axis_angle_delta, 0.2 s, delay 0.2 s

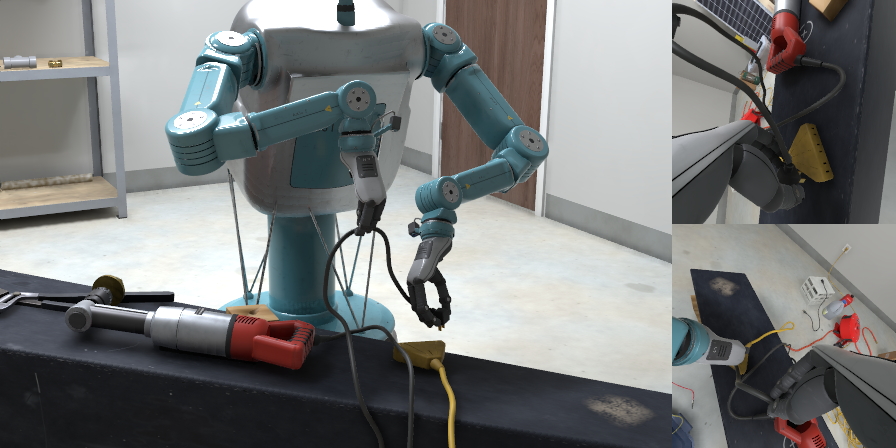R 529 -119 642, -40 7 -92, 90 -16 -40, 4, tips 14 32 126, 21 50 125, 2 52 127. L 581 9 469, 28 26 -93, -43 89 12, 35, tips 15 -22 124, 21 -72 126, 4 -72 126. Camera 1961 -900 1101, -86 43 -27, 45 89 0

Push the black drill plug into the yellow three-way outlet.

right position: 0.0 0.0 0.1; rotation: 0.00 0.48 -0.88 0.2; gripper: 0.0; thumb: 0.5 3.3 -1.4; index: -0.2 -1.7 -0.8; middle: 0.3 -1.3 -0.7
left position: 0.0 -0.1 -0.2; gripper: 3.5; thumb: 0.0 0.0 0.0; index: 0.0 0.0 0.0; middle: 0.0 0.0 0.0
